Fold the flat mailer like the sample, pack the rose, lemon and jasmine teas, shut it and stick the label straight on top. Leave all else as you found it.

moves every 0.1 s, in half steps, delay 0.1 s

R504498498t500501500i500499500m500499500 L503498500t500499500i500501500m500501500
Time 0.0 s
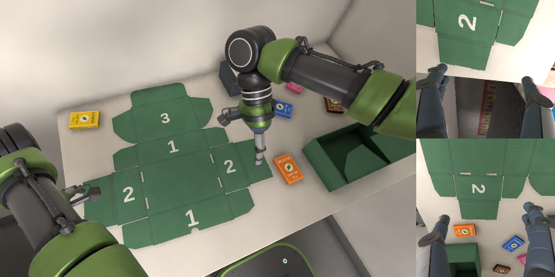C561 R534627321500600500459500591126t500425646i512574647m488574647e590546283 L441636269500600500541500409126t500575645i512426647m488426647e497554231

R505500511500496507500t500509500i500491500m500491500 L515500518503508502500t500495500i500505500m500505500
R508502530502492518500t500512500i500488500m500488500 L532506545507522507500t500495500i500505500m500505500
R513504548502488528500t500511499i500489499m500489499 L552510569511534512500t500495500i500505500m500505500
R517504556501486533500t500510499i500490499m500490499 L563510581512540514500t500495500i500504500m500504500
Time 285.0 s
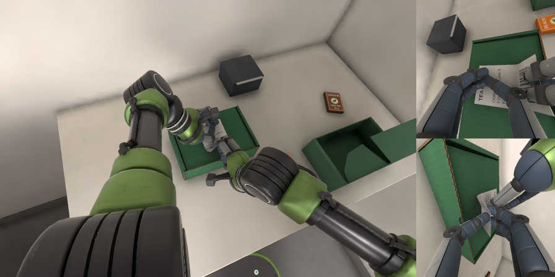C561 R520635317468554578480416550000t500500642i512509647m488508647e599571229 L514636335553569549534535413000t500500642i512496645m488496645e490552248

Ri500466476m500467477 Lt500503501i500498500m500503500
Li500498500m500502500
Li500499500
R500500500
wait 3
Rt500509496i500475486m500476486 Lt500499500i500501500m500504500
Rt500503499i500492497m500492497 L501512491
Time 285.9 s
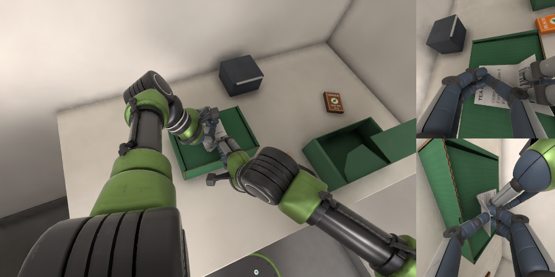C561 R520635317467554578480416550000t500500642i512508648m488508647e599571229 L514636335553569549534535413000t500503643i512494645m488495645e490552248

Rt500499500i500501500m500501500
Rt500497500i500502499m500502499 Li500502500
Rt500496500i500503499m500503499 Lt500496498i500504498m500506498
Rt500494501i500504499m500503499 Li500505498
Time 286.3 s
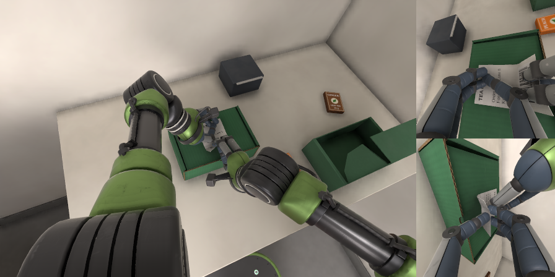C561 R520635317468554578480416550000t500499641i512510648m488511648e599571229 L514636335553569549534535413000t500503644i512495646m488495646e490552248

Rt500487503i500507499m500505499 Li500504498
Rt500483505m500504500 Lt500498499i500502499m500505499
Rt500481506i500507501m500502500 Lt500499499m500504499
Rt500480506 Lt500498499i500503499m500505499
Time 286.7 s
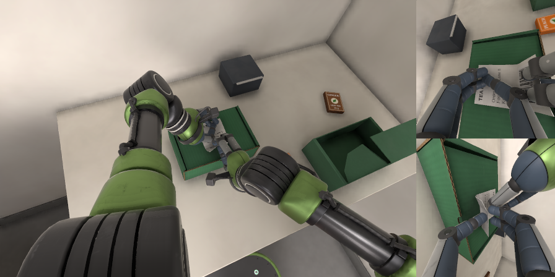C561 R519634317467553578480415550004t500493642i512513645m488516647e599571229 L514636335553569549534535413000t500502643i512495645m488495646e490552248

Rt500480506i500506502 Lt500497498m500506498
R500506500t500493502i500505502
R500504497498500499500t500503500
R501504496t500504500
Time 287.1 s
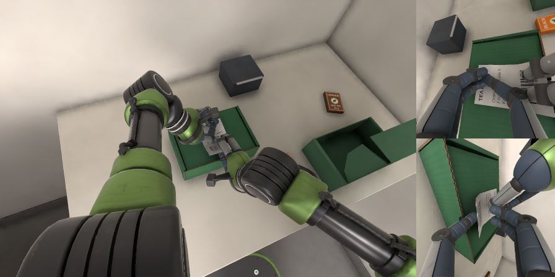C561 R520635317468554578480416550018t500480646i512516646m488516647e599571229 L514636335553569549534535413000t500502643i512495646m488495645e490552248

R502500497t500504500 Lt500496497i500504498m500506498
R501494498 Lt500498499i500503499m500505499
R500488500t500501499 Lt500500499i500501499m500503499
R500480500i500502501 L501512491t500501500m500503500
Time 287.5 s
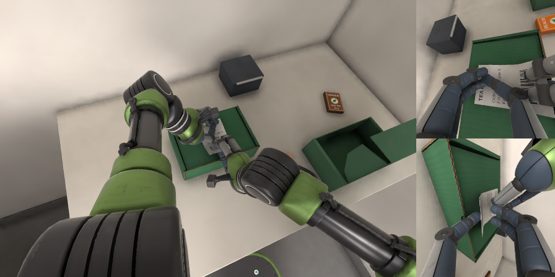C561 R520635316468555577479416551016t500484646i512517647m488516647e600571229 L514636335553569549534535413000t500502643i512495645m488495645e490552248

R500470500i500501501 Lt500499500
R500462500 Lt500498499i500502499m500504499
R501456498 Lt500501500i500500501m500502500
R506450495i500498499 Lt500502501i500499501m500501501
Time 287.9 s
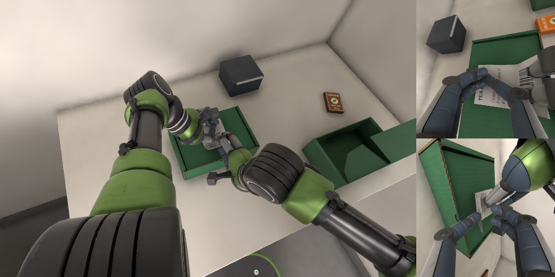C561 R520629316468555577479416551016t500484645i512518648m488516647e601571228 L514636335553569549534535413000t500503643i512495645m488495645e490552248

R512448489i500497499
R519456487
R519468487 Lm500502501
R514482490
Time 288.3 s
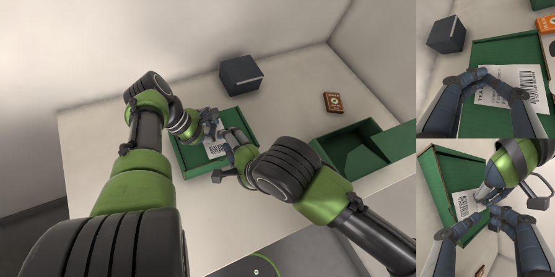C561 R523621314468555577479416551015t500484645i512516647m488516647e604571226 L514636335553569549534535413000t500504644i512495646m488495646e490552248

Lm500502500
Lt500499500
Li500501500
Lm500503500
Rt500499500i500501500m500501500
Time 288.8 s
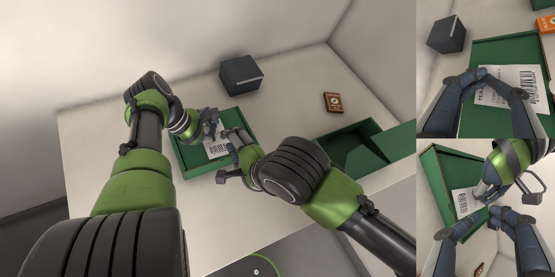C561 R523620314468555577479416551015t500484645i512516647m488516647e604571225 L514636335553569549534535413000t500504644i512495646m488495645e490552248

R515500496t500490500i500509500m500509500 L503504492
R536498494t500486500i500514500m500513500 L506490492
R557496492 L516486494
R567492491t500494500m500507500 L530486502
R571490494 L531496505t500499500
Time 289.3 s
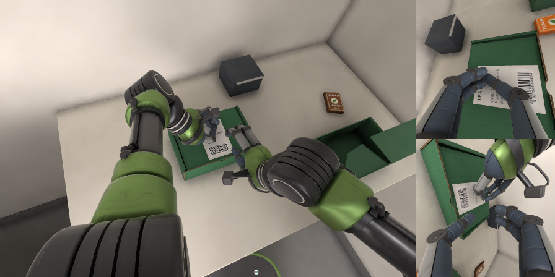C561 R529620313468555577479416551040t500471645i512528647m488527647e609570221 L516635335553570548534534412000t500504644i512495646m488496646e491554246

R569488500 L522514501
R567486506498500499500 L508520499
R565484512496502495500
R564484513492502494500 L496502495m500502500
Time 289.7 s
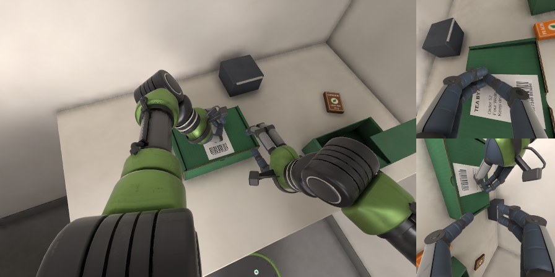C561 R541618313468555577479417551042t500470645i512529647m488529647e613569214 L519636336553570548534535413000t500504644i512495646m488496646e492552248

R564484516490502493500 L495488494
R552486512492502494500 L475484487
L447486478
L442500474
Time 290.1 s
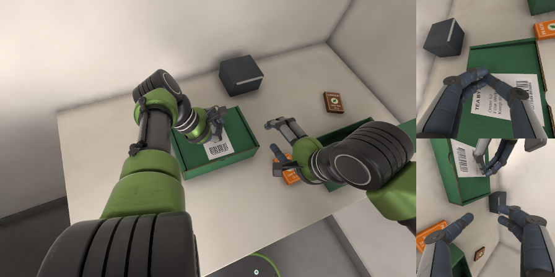C561 R552615316470560574477420556042t500470645i512529647m488529647e612569212 L517635335553570548534534412000t500504644i512495646m488496647e491554245

R502498497 L461516480
L483520490
L495514497
L499502494
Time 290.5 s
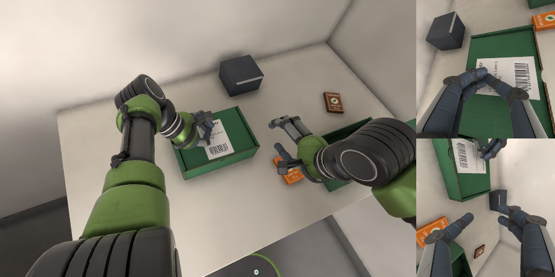C561 R552615315471561574476420556042t500470645i512529647m488529647e612569212 L511636332554569548534535413000t500504644i512495646m488496646e488554244

L501490491
L510486473
L522486445
L523500436
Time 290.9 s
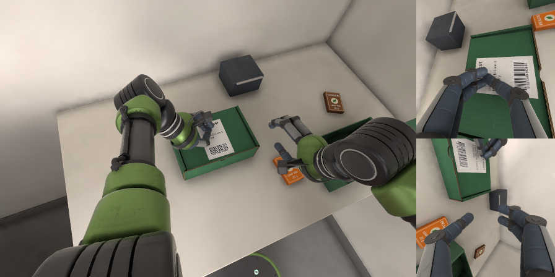C561 R552615316471561574476421556042t500470645i512529647m488529647e612569212 L511635330553570548534534412000t500504644i512495646m488496647e490558238

L516516453
L507520480
hold
R499502502498500499500 L502502501
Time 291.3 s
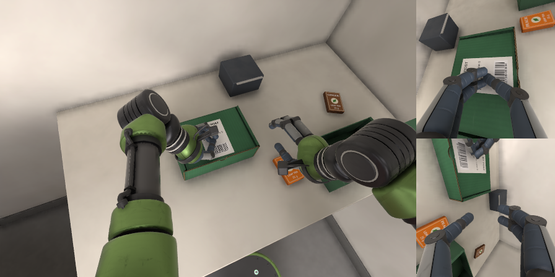C561 R552615315471560574476420556042t500470645i512529647m488529647e612569212 L514637323553570548534535413000t500504644i512495646m488496646e491561232

L504488501
L524482507
L552484520
L559500520
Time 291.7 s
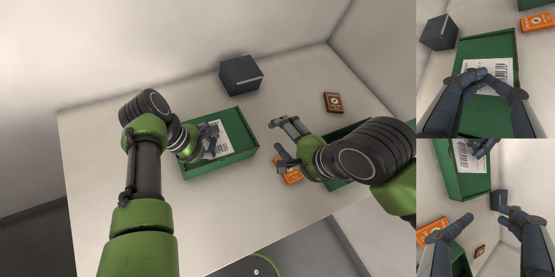C561 R552615316471561574476421556042t500470645i512529647m488529647e612569213 L516635324553570548534534412000t500504644i512495646m488496647e492562232

R502498497 L542518513
L518522505
hold
L499500494
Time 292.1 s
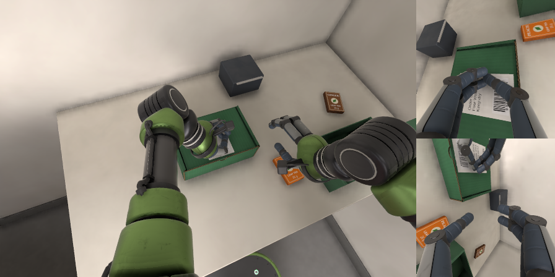C561 R552615316471561574476421556042t500470645i512529647m488529647e612569213 L522637327553570548534534413000t500504644i512495646m488497646e494560235

L501488491
L510482473
L520484443
L522500437
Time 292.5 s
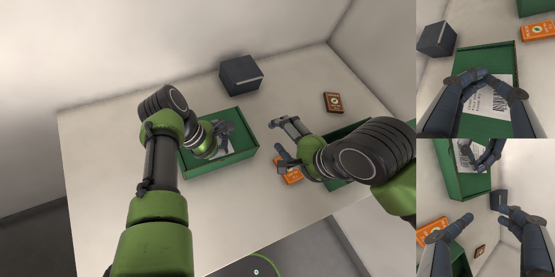C561 R552615316471561574476421556042t500470645i512529647m488529647e612569213 L523635325553570548534534412000t500504644i512495646m488496647e495563230

L515518454
L507522480
hold
L498500499
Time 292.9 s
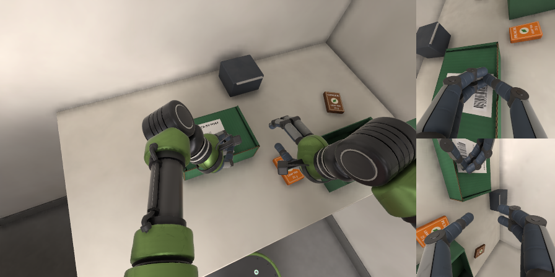C561 R552615315471561574476421556042t500470645i512529647m488529647e612569213 L526637318553570548534535413000t500504644i512495646m488496646e496565225

L495486497
L476480488
L447482478
L442500474
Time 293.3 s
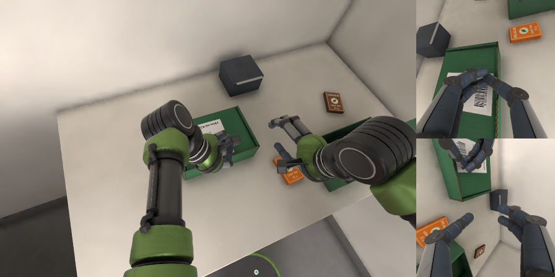C561 R552615316471561574476421556042t500470645i512529647m488529647e612569213 L524635317553570548534534412000t500504644i512495646m488496647e495566222

L459518481
L483524490
hold
hold
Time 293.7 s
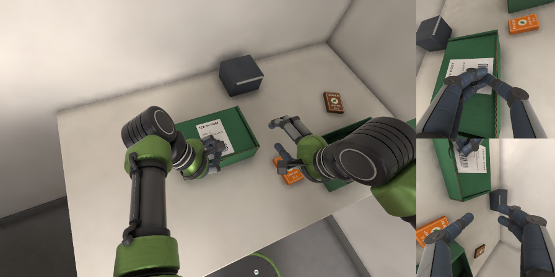C561 R552615315471561574476421556042t500470645i512529647m488529647e612569213 L517637314554569548534534412000t500504644i512495646m488497646e493566222

L501508498
hold
hold
hold
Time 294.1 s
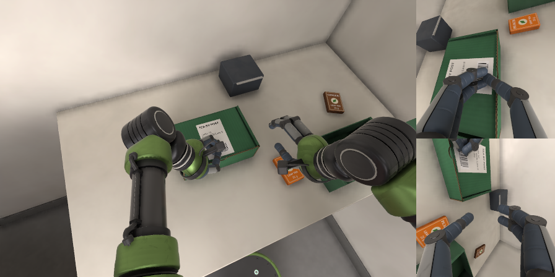C561 R552615316471561574476421556042t500470645i512529647m488529647e612569213 L517637314553569548534535413000t500504644i512495646m488497646e493566222

hold
L500504497t500502500i500498500m500499500
L500498497t500511501i500491500m500490501
L498484496t500519501i500483500m500481501
L496468495t500519501i500483501m500480501
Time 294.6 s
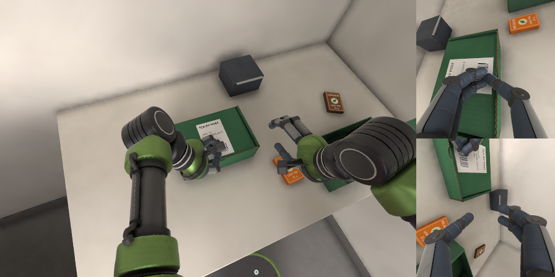C561 R552615316471561574476421556042t500470645i512529647m488529647e612569213 L517637314553570548534534412002t500510645i512490646m488492646e493566221

L491444481506500502500t500512500m500487500
L484430467512500504500t500505500
L476422447517500507500i500498500
L466424437519500508500
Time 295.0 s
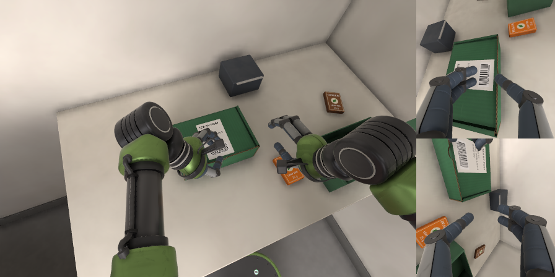C561 R552615316471561574476421556042t500470645i512529647m488529647e612569213 L515628311552569551534538414032t500525645i512476647m488476646e494569212

L452434444520500507500
L440446460518500505500
L452466478512500504500
hold
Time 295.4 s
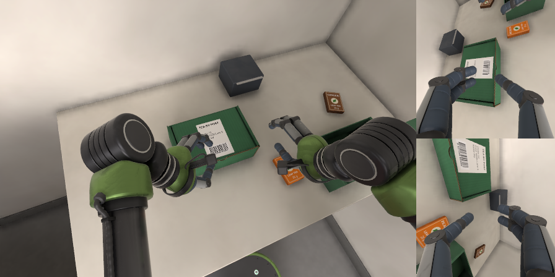C561 R552615315471561574476421556042t500470645i512529647m488529647e612569213 L506617303549565558532549419033t500525645i512476647m488476646e495570201

hold
hold
hold
hold
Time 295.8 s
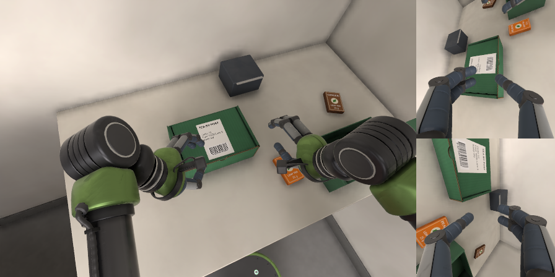C561 R552615316471561574476421556042t500470645i512529647m488529647e612569213 L504616302549564559532550419033t500525645i512476647m488476646e495570200

hold
hold
hold
hold
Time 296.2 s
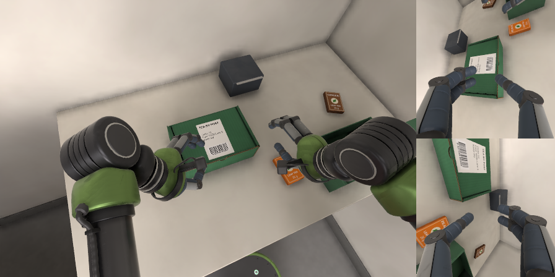C561 R552615316471561574476421556042t500470645i512529647m488529647e612569213 L504616302549564559532550419033t500525645i512476647m488476646e495570200

hold
hold
hold
hold
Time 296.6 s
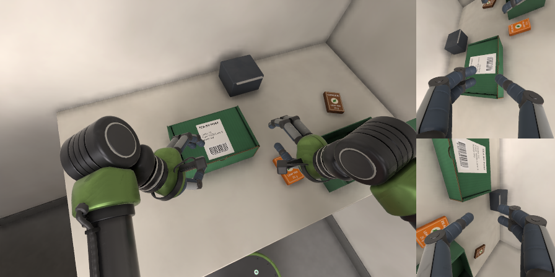C561 R552615316471561574476421556042t500470645i512529647m488529647e612569213 L505616302549564559532550419033t500525645i512476647m488476646e495570200

hold
hold
hold
hold
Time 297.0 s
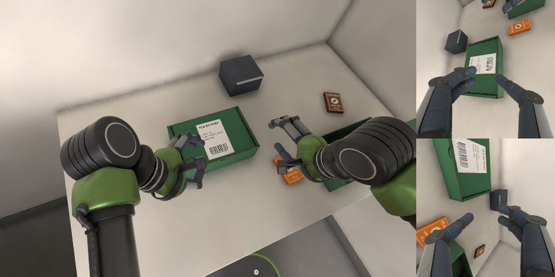C561 R552615316471561574476421556042t500470645i512529647m488529647e612569213 L505616302549564559532550419033t500525645i512476647m488476646e495570200

done
